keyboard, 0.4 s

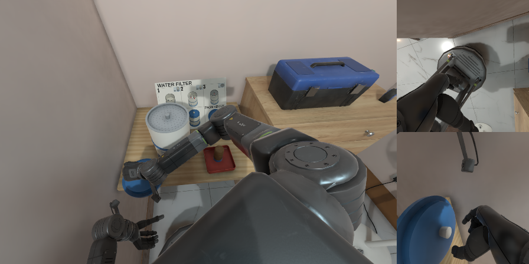R -280 640 309, -17 76 62, -96 1 -27, 36, tips 15 11 125, 15 82 125, 7 43 74, -10 40 66, -21 39 59. L -174 752 103, 80 50 32, 34 -83 44, 96, tips 15 12 123, 21 -106 124, 4 -106 125, -13 -107 122, -28 -104 102. Base. Head -39 50. Camera 733, 0 76 65, 100 0 0

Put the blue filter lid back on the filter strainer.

R> d1 f10 x2 thumb 0 2 0 index 0 -3 0
